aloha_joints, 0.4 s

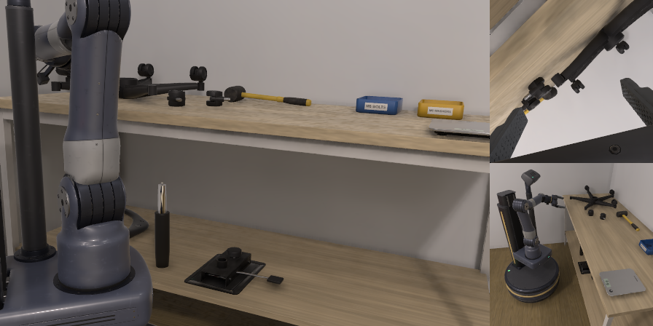R joints -107 -5 99 -71 55 -70, 106 430 906, 57 76 -31, -63 65 43, 110. Torso joints 116. Camera 1 -962 956, 37 91 -21, 93 -37 3
[-1.874, -0.082, 1.731, -1.242, 0.959, -1.230, 1.00, 0.116]

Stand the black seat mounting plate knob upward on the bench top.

[-1.872, -0.085, 1.715, -1.228, 0.963, -1.253, 1.00, 0.073]
